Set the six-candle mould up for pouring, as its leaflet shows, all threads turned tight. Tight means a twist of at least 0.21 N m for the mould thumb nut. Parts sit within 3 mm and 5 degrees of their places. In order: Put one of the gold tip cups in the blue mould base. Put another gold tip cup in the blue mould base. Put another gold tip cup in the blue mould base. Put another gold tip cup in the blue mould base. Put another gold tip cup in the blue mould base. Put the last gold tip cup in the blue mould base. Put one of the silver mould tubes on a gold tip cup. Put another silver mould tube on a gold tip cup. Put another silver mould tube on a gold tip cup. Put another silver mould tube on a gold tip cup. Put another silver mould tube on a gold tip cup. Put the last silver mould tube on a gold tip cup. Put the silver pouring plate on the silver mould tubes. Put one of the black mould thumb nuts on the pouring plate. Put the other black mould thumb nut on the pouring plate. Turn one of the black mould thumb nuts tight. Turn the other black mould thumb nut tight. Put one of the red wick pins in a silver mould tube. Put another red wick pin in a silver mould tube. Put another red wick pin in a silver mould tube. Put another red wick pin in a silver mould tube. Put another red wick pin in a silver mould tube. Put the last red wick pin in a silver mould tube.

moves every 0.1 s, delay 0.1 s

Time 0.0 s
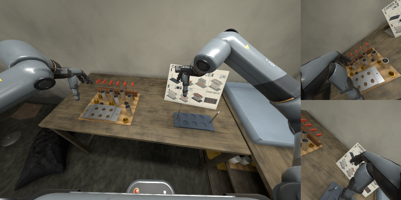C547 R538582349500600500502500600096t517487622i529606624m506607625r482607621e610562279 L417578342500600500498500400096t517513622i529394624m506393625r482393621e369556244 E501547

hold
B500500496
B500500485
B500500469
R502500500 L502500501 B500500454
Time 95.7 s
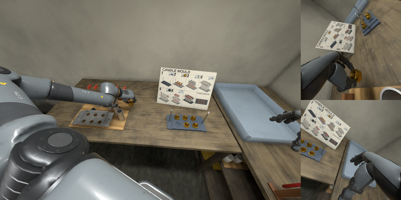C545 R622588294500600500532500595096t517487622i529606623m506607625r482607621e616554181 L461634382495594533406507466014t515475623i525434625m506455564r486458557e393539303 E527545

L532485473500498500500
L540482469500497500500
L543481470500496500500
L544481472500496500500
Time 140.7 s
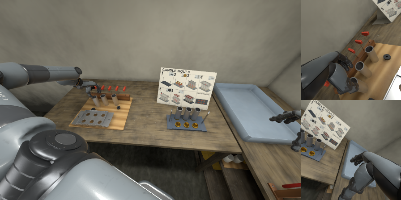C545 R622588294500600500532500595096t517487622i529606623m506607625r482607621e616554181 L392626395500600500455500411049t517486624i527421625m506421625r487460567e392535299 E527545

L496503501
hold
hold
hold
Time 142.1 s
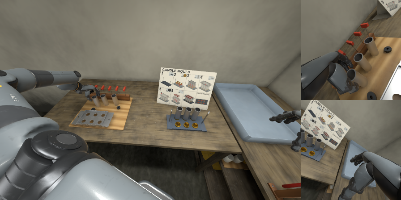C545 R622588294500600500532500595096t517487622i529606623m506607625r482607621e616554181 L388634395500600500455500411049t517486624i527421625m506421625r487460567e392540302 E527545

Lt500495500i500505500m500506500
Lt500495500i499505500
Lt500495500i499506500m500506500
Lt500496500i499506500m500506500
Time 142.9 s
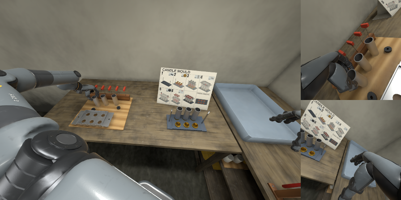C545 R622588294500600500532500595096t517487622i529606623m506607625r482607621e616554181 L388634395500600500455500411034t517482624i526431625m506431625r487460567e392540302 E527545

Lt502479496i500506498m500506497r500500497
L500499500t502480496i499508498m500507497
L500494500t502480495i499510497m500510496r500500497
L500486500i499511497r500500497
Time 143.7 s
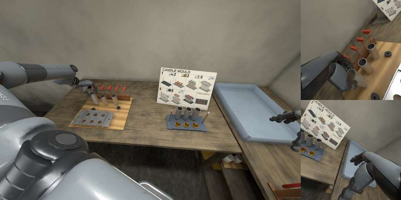C545 R622588294500600500532500595096t517487622i529606623m506607625r482607621e616554181 L389622395500600500453500412031t516478623i526431625m506431625r487460560e392535298 E527545

L519451488500507500500r500499498
L526456483500507500500
L533464478499508499500e499479474
L539473474499509499500r500499498e499482474
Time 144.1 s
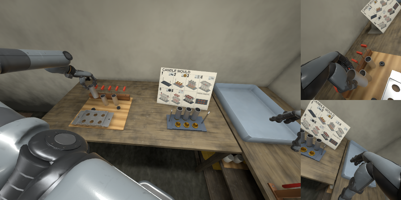C545 R622588294500600500532500595096t517487622i529606623m506607625r482607621e616554181 L398601388500600501445500417031t516478623i526431625m506431625r487459558e391523289 E527545

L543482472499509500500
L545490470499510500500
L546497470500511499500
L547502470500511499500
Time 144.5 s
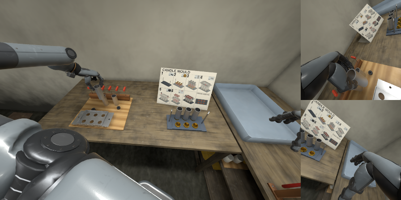C545 R622588294500600500532500595096t517487622i529606623m506607625r482607621e616554181 L417595376499600500433500426031t516478623i526431625m506431625r487458557e392516278 E527545

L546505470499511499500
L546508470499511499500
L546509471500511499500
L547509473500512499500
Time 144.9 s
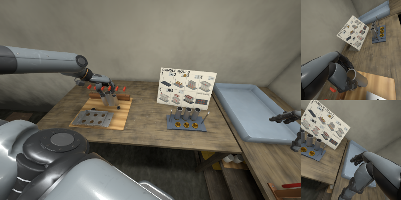C545 R622588294500600500532500595096t517487622i529606623m506607625r482607621e616554181 L437598363500600500422500438031t516478623i526431625m506431625r487458556e393512273 E527545

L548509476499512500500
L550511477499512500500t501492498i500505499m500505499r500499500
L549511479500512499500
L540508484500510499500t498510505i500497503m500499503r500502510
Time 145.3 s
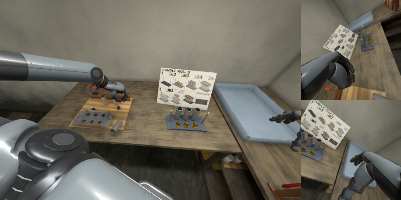C545 R622588294500600500532500595096t517487622i529606623m506607625r482607621e616554181 L458602352499600500412499453001t519459619i525442622m506442622r486458556e393512276 E527545

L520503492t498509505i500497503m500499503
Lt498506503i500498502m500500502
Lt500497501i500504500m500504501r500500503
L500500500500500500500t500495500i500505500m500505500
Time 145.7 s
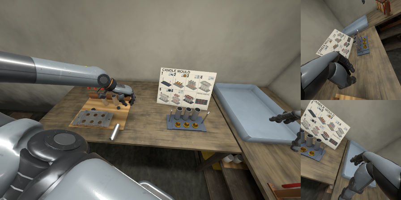C545 R622588294500600500532500595096t517487622i529606623m506607625r482607621e616554181 L466603349500600500409500459010t517467623i525439625m506442624r487460566e393514280 E527545

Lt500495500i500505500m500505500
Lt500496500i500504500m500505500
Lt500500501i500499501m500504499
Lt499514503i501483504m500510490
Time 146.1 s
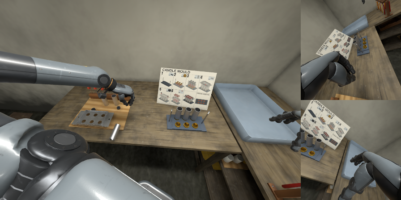C545 R622588294500600500532500595096t517487622i529606623m506607625r482607621e616554181 L466604349499600500409499459000t517461623i524445625m506448625r487460567e393514280 E527545

Lt500530503i503464503m500514472
Lt500542499i504460499m500508458
Lt501538496i503471497m500501465
Lt500526495i502481496
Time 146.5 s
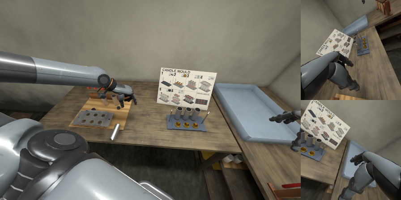C545 R622588294500600500532500595096t517487622i529606623m506607625r482607621e616554181 L466604349500600500409500459042t517494626i528408627m506461589r487460567e393514280 E527545

Lm500498494
Lm500498497
Lm500498497
hold
L497503497t500489502i499505501
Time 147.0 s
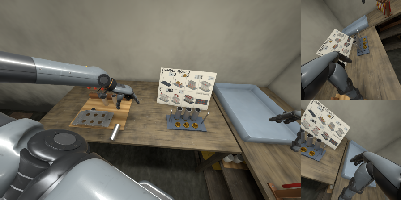C545 R622588294500600500532500595096t517487622i529606623m506607625r482607621e616554181 L466604349500600500409500459069t516512622i529397624m506457576r487460567e393514280 E527545

L491510493t500483502i499510501
L485518488502503500500t500484501i499510500
L480526484507507500500t500489500i499507499
L478529482510511500500t500496500i499507499
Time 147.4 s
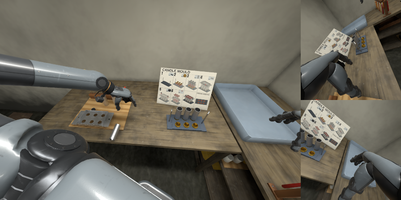C545 R622588294500600500532500595096t517487622i529606623m506607625r482607621e616554181 L462608346500600501408500461050t517498624i528407626m506456575r487460567e393513278 E527545

L479527482511513500500t500497500i499505500e496502490
L480525483512513500500t501492500m500500499e495505490
L480525484512514501500t500499500
L480524485512514501500t500498500i500503500
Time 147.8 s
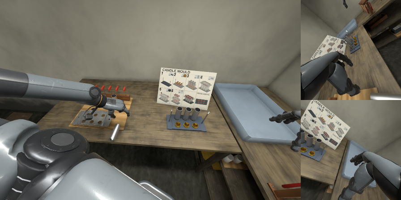C545 R622588294500600500532500595096t517487622i529606623m506607625r482607621e616554181 L453620339502598518403506478041t517492624i527413625m506456575r487460567e391514274 E527545

L480525485512514501500i500504500
L479527483512513501500
L477530481510511500500t500498500i500503500
L480527484506507500500t500490499i499510499m500500498r500500498
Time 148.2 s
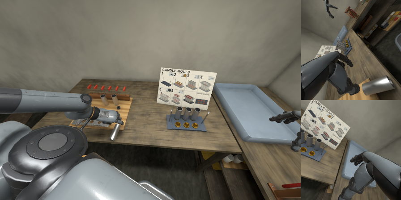C545 R622588294500600500532500595096t517487622i529606623m506607625r482607621e616554181 L444631333506593535400507500037t517490624i527417625m506456574r487460567e386522267 E527545

L488522489502504500500t500501500i500501500m500500501r500500501
L494514495t500502500i500498500m500500501r500500501
L497506499500500501500r500500501
hold
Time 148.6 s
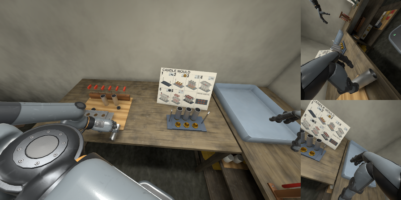C545 R622588294500600500532500595096t517487622i529606623m506607625r482607621e616554181 L439641328509591540401507507033t517488624i527420625m506456575r487460567e384529265 E527545

L500500499
hold
hold
hold
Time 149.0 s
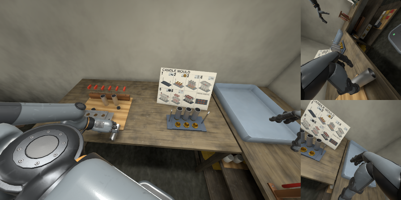C544 R622588294500600500532500595096t517487622i529606623m506607625r482607621e616554181 L438641328508591540400506507036t517489624i527418625m506456575r487460567e384529265 E527545

L500501500
L500503501
L500505502
L499505502
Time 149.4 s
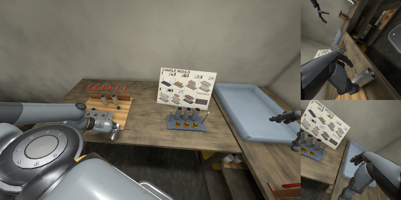C544 R622588294500600500532500595096t517487622i529606623m506607625r482607621e616554181 L438642328508591540400506507036t517489624i527418625m506456575r487460567e384529266 E527545

L499505501
L499505501
L499505501
L499505502
